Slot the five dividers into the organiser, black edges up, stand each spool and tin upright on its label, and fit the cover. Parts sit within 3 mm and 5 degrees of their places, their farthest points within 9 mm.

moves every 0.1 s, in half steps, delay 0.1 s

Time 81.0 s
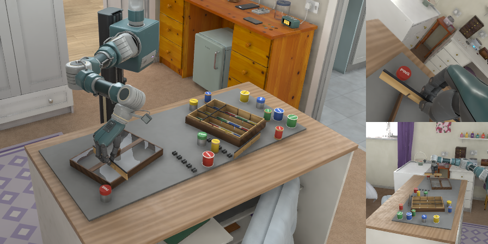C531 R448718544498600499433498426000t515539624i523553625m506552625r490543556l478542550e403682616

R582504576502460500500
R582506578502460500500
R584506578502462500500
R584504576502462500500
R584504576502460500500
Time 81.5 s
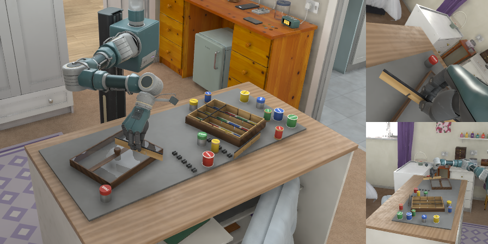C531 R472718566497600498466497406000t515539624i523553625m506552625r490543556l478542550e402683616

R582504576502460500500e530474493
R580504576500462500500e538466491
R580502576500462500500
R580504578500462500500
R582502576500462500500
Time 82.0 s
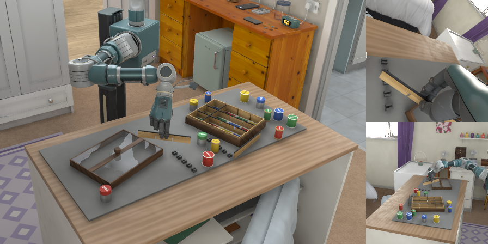C531 R494718587497600496501496400000t515539624i523553625m506552625r490543556l478542550e409677614

R582502576500462500500
R580502576500462500500
R580500576500462498500e574458496
R580500576500462498500e578454500
R580500576500462498500e582458502
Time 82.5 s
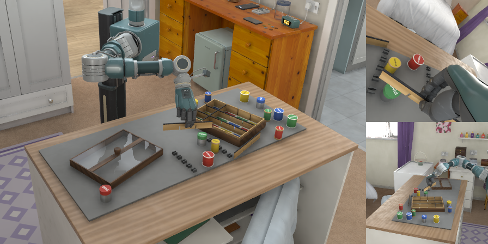C531 R515717606499600494532495405000t515539624i523553625m506552625r490543556l478542550e422670613

R580502576500462500500e588460506
R582502576500462500500e594462510
R582502576500462498500e594466514
R580502576500462498500e592472516
R576500572500462498500e593472522
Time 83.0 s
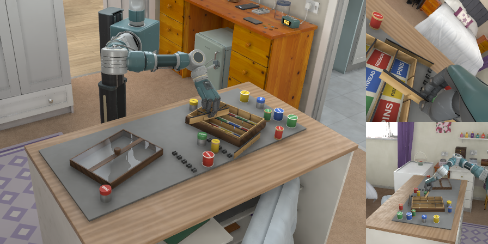C531 R537718626501600493563494422000t515539624i523553625m506552625r490543556l478542550e441664615

R571502566500466498500
R561502559500470498500
R545508543500478498500
R523520524500488498500t500513495i499493497
R506522508500494498500
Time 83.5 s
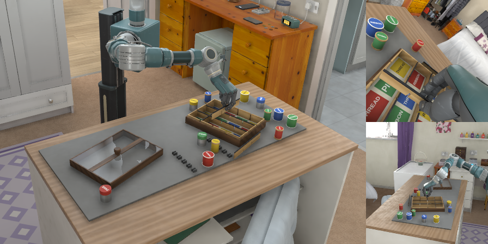C531 R552719640503600493579493439000t515539624i523553625m506552625r490543556l478542550e453662618

R498514500
hold
hold
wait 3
R496500496
hold
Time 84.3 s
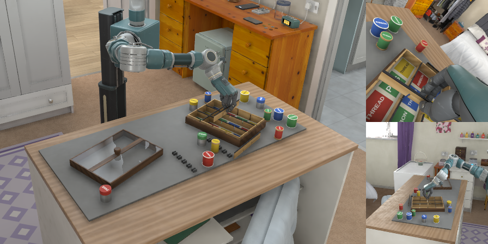C531 R552721640504600493579493440000t515539624i523552625m506552625r490543556l478542550e454663617

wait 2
R498502500
R498508500498502500500
R496512502498504500500
R496512502498504500500
R498512500498502500500
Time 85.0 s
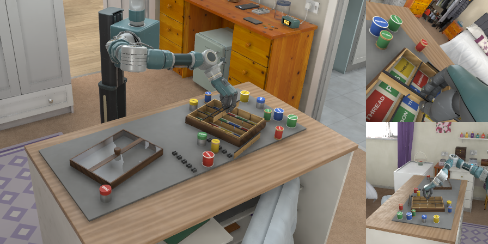C531 R552722641503600492578492438000t515539624i523552625m506552625r490543556l478542550e455663618

R500512496498502500500
R500510496
R500508496
R498510498
R496510498
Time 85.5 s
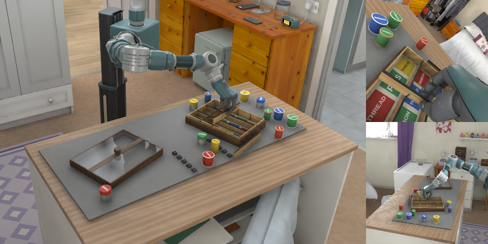C531 R552725640503600491578492437000t514539624i523552625m506552625r490543556l478542550e456664618

R494510498
R496510498502500498500
R498510500
R498508500502500498500
R496504502502502500500
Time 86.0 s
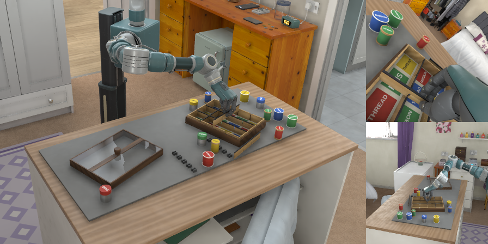C531 R552727641504600492577492437000t514539624i523552625m506552625r490543556l478542550e456665618

R496502502500502500500
R500500500500498500500
R502502496500494500500
R500506496502496498500
R496508496504502496500
